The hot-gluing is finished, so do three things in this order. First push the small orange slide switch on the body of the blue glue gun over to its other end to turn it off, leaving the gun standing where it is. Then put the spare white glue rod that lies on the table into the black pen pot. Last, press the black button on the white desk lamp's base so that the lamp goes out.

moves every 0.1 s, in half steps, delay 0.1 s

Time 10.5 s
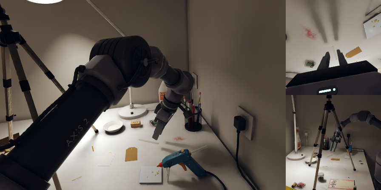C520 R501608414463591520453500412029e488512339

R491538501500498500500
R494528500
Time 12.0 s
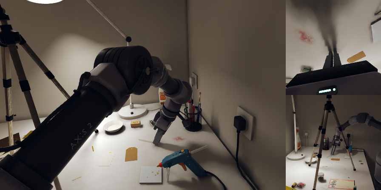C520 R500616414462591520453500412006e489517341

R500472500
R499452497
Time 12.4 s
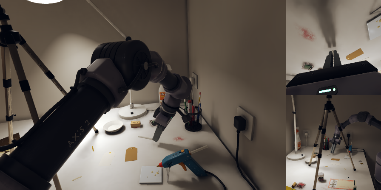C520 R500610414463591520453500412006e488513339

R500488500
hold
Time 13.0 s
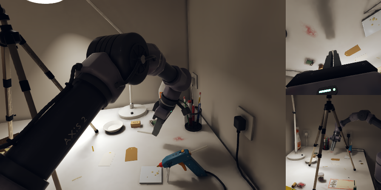C520 R500604415464591519454501411006e487510339

R539452526500486468500
R542452529500486466500
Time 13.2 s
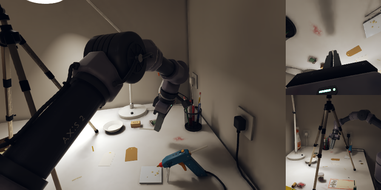C520 R504599417471594518458504410006e486510339

R540454529500488466500
R541458527501488464500
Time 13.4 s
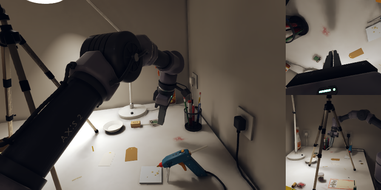C520 R508594420483597517464509407006e483510340

R541460527501486464500
R539460526501486464500
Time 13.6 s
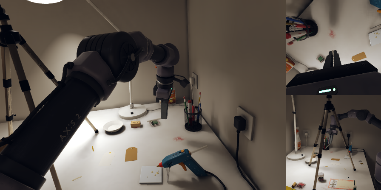C520 R513589423495599516470514406006e481509341

R539462528501488464500
R539462528499490463500
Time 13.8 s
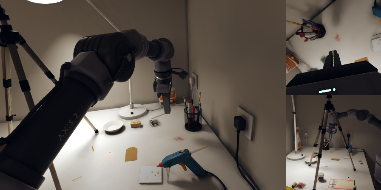C520 R517584426507598517477518404006e479509342

R537462527499488463500
R536460525499488463500
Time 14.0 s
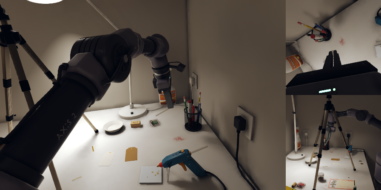C520 R522580428519597517483520403006e477510344

R534460524499490463500
R533462526497490463500
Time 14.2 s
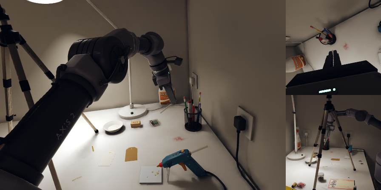C520 R526575431531593518491522403006e475511345

R529464524497490463500
R528466522497490463500
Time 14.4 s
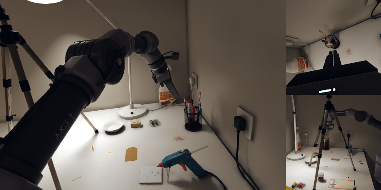C520 R529571434543588518497522402006e473512346

R526466521495490464500
R524468520493490463500
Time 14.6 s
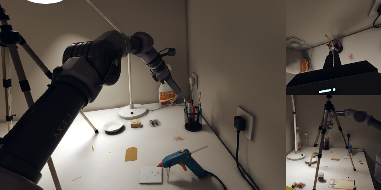C520 R532567436554582519504520402006e471512347

R522472519493492463500
R519476516493494463500
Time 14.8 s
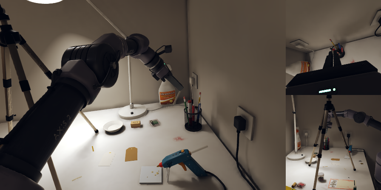C520 R535563438564575519510517402006e469514348

R518480515493494463500
R515486510491494462500
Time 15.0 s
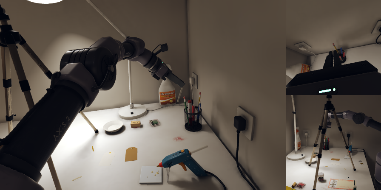C520 R537560440573566519515512402006e467516350

R514492508490494464500
R510498506492496471500
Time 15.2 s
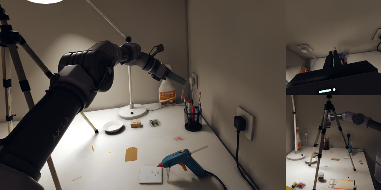C520 R539558441581556519518507402006e466517351

R507500503495498481500
R504502501498500489500
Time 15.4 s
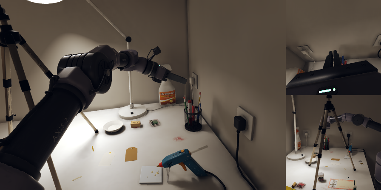C520 R541558442586547519520501402006e464518352

hold
R498502499498500499500
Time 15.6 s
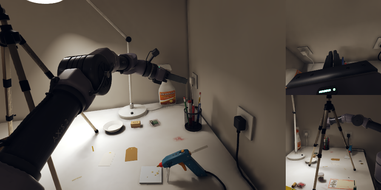C520 R541558442588543518520500402006e464520352

R500500500
hold
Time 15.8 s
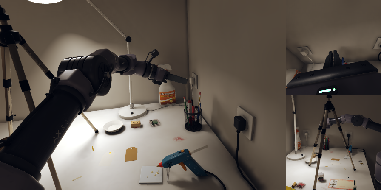C520 R541558442589543518520499402006e464520352

R500500500
hold
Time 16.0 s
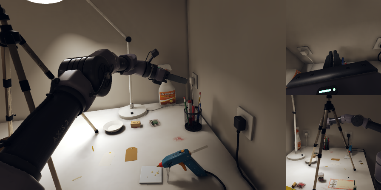C520 R541558442589543518520499402006e464520352

R500502500
R499512502502500501500
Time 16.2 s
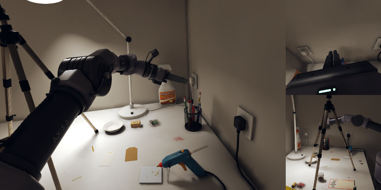C520 R541558442589543518520499402006e464520352

R500526504
R500546504
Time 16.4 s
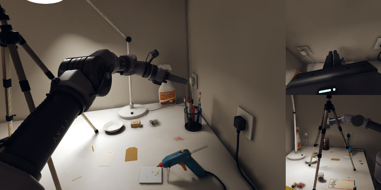C520 R541559442589543518520499402006e464520352

R501564503
R500572500
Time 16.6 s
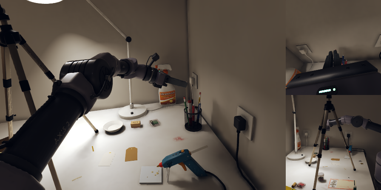C520 R541564443588543518520500402006e464523353

R498574499
R500570500
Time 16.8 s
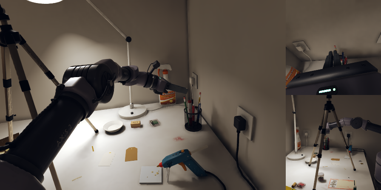C520 R541572443589543518520500402006e464526354

R500564500
R500550500500500500500
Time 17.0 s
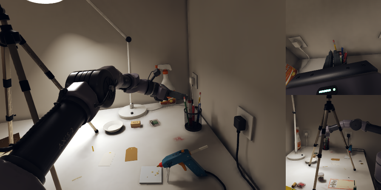C520 R541580443589543518520500402006e465530355

R500534500
R501538498
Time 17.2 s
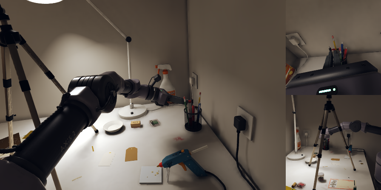C520 R541584443589541519520500402006e464533356

R503542499498500506510
R504534500498500506505
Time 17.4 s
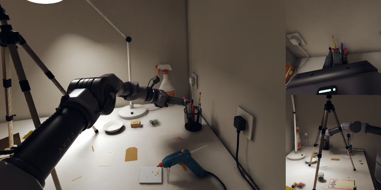C520 R540586443590540519520500402007e464534356

hold
hold
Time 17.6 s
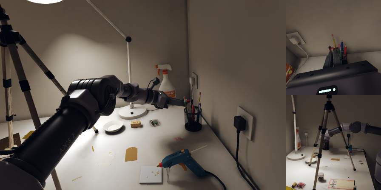C520 R540586443590539519521501402006e464535356

hold
hold
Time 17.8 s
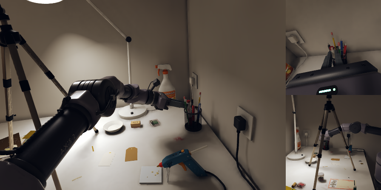C520 R541590443590540518520500402016e464536356

hold
hold
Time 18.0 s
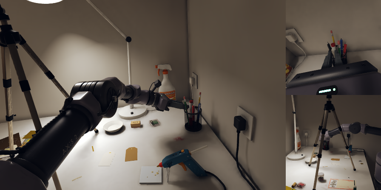C520 R541590442589541518520500402012e465536356

hold
hold
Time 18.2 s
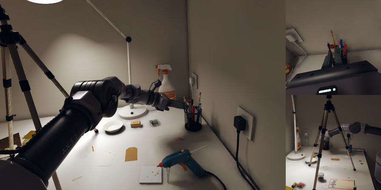C520 R541590443589542518520500402012e465536356

hold
hold
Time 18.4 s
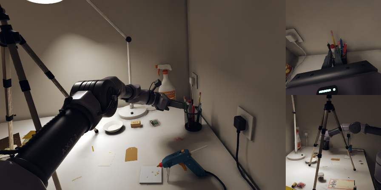C520 R541590443589542518520500402012e465536356

hold
hold
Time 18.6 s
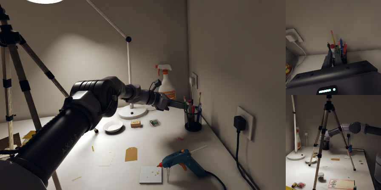C520 R541590443589542518520500402012e465536356

hold
R486492497
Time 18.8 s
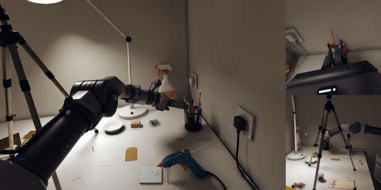C520 R541590443589542518520500402012e465536356

R469484497499500502488
R449480504499494502500
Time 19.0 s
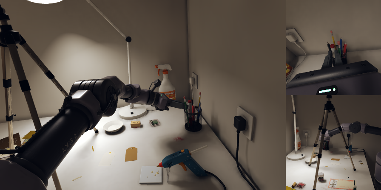C520 R540589442589542518520500402012e464534356

R434482515497486503500
R419488531493476506500
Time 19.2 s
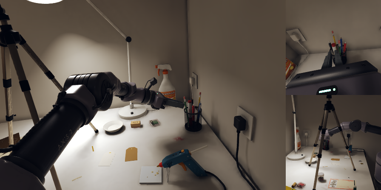C520 R534587443588543520522500403009e461529355

R414496546493468508500
R411502553495464507500
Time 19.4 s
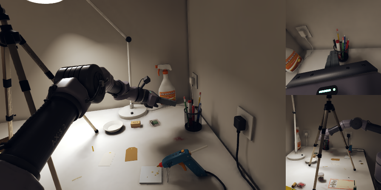C520 R526585446585545527531498405000e458524355

R407504556497462507500
R407506556497464507500
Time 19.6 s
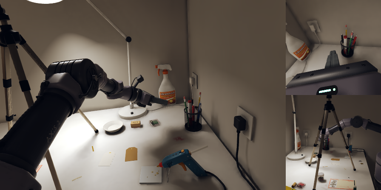C520 R516586452580547537544497410000e454521354

R408508559497464507500
R412516560499462508500
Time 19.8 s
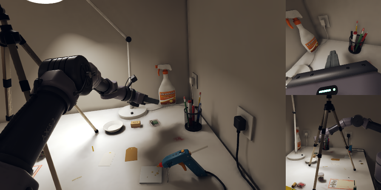C520 R505586458573550547556497417000e451519354

R417520560499460508500
R420524557498460506500
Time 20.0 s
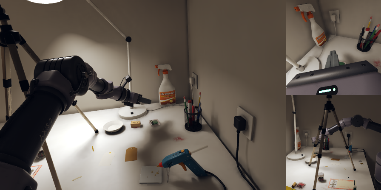C520 R495588465565552556567498425000e449519354

R423528556498462506500
R430534552498462506500
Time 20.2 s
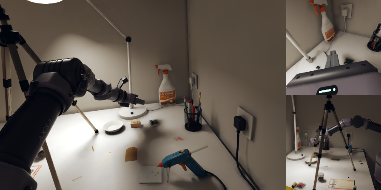C520 R486590471555554564577498436000e448521354

R441538548499462504500
R455532538501468503500
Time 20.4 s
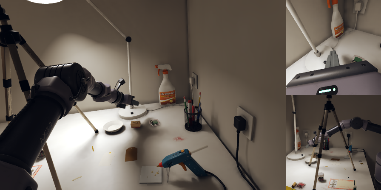C520 R478594476545555570585499447000e447524355

R470524527501476503500
R489514513
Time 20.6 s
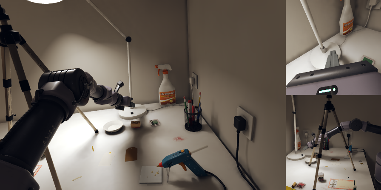C520 R473598481536556575591499458000e448528356

R498504506
hold
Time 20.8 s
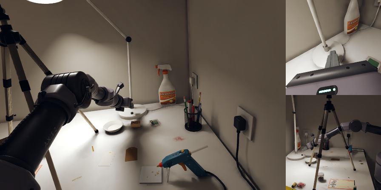C520 R471599482532556577593500462000e448529357

R502502501500498500500
R502500501
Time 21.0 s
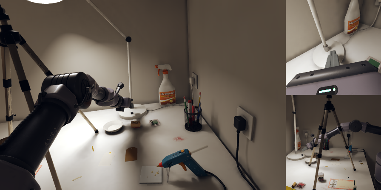C520 R471599482531556577593500462000e448530357

hold
hold
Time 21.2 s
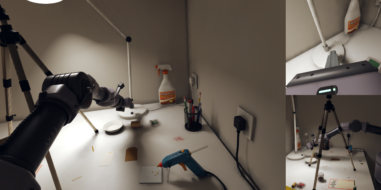C520 R471599482531556577593500463000e449529357

R497512507
R497522514
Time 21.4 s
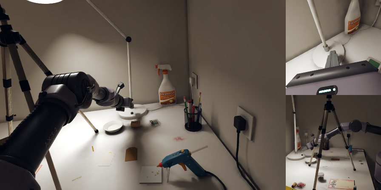C520 R471599482531556577593500463000e449529357

R495524517500498500500
R496524516
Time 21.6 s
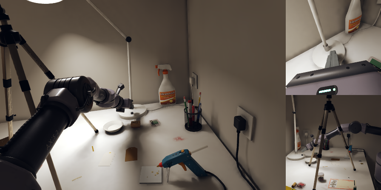C520 R471602484531556577593500463000e449533358

R498522512
R498518506
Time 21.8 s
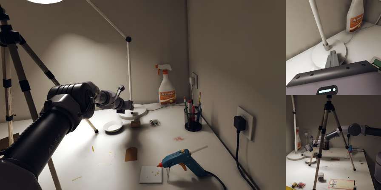C520 R470605486530556577593500464000e448538358

R500514500
R500510500
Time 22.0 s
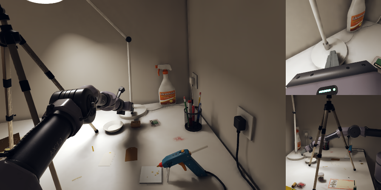C520 R470607486530556577593500464000e448541359

R500508500
R500506500
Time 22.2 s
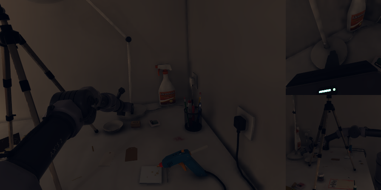C520 R470608486530556577593500464000e448542359

hold
hold
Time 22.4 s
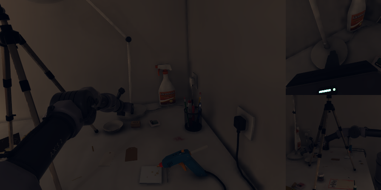C520 R470608486530556577593500464000e448542359

R499492497500500500540
R498476493500500500540
